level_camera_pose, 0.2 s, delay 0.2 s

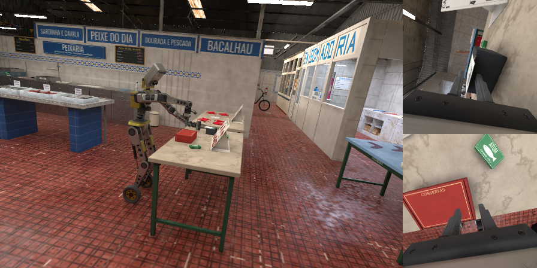R -97 515 2199, 0 100 0, -20 0 -98, 40. L 119 636 2695, 95 0 -31, 0 100 -1, 26. Base. Camera 711, 3 26 96, 99 -10 0
R476629800500600500480500402040 L530659924595500469500600499026 B500500500

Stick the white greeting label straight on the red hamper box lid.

L530659924595500469500600499000
